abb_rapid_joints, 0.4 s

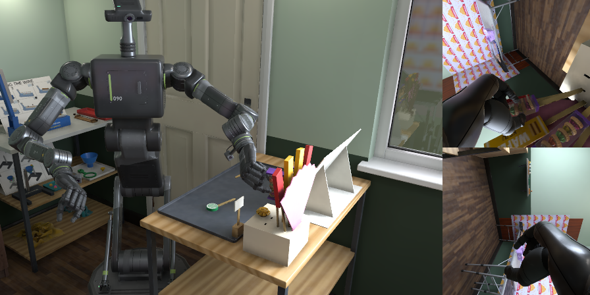R joints 38 31 -51 92 22 -36 -25, 601 -119 133, 72 -19 -67, 38 91 15, 22, tips 15 21 125, 15 73 126, 6 43 74, -10 40 66, -21 39 60. L joints 51 50 -39 78 24 -55 -39, 638 504 255, 38 79 -48, -81 53 23, 11, tips 15 -30 124, 15 -69 125, 7 -44 70, -10 -41 62, -22 -39 56. Torso joints 381. Base. Camera 1742 286 789, -94 6 -35, 6 100 2
T_ROB_R: MoveAbsJ [38.2,31.3,-50.7,92.0,21.8,-35.8,-25.0], vmax, fine, tool0;
T_ROB_R: g_MoveTo 22.1;
T_ROB_R: Set_thumb [15.2,21.0,124.5];
T_ROB_R: Set_index [15.1,72.6,125.7];
T_ROB_R: Set_middle [6.4,43.4,73.8];
T_ROB_R: Set_ring [-9.7,40.5,66.2];
T_ROB_R: Set_little [-21.1,39.3,59.8];
T_ROB_L: MoveAbsJ [50.5,49.9,-38.9,78.3,24.4,-55.0,-39.1], vmax, fine, tool0;
T_ROB_L: g_MoveTo 11.3;
T_ROB_L: Set_thumb [15.2,-30.1,124.0];
T_ROB_L: Set_index [15.2,-69.0,125.2];
T_ROB_L: Set_middle [6.7,-43.8,69.8];
T_ROB_L: Set_ring [-9.6,-41.1,61.9];
T_ROB_L: Set_little [-21.6,-39.3,56.3];
Set_torso [381.1];
Set_base [0.0,0.0,0.0];

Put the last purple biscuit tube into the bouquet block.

T_ROB_R: g_MoveTo 21.6;
T_ROB_R: Set_thumb [15.4,20.4,124.5];
T_ROB_R: Set_index [15.0,72.4,125.7];
T_ROB_R: Set_middle [6.3,43.6,74.0];
T_ROB_R: Set_little [-20.9,39.3,60.0];
T_ROB_L: MoveAbsJ [49.7,50.0,-38.9,78.5,23.9,-54.5,-38.6], vmax, fine, tool0;
T_ROB_L: g_MoveTo 0.0;
T_ROB_L: Set_thumb [15.3,-32.6,123.9];
T_ROB_L: Set_index [15.5,-65.4,124.6];
T_ROB_L: Set_middle [6.6,-43.8,70.6];
T_ROB_L: Set_ring [-9.7,-41.2,61.8];
T_ROB_L: Set_little [-21.5,-39.3,56.3];
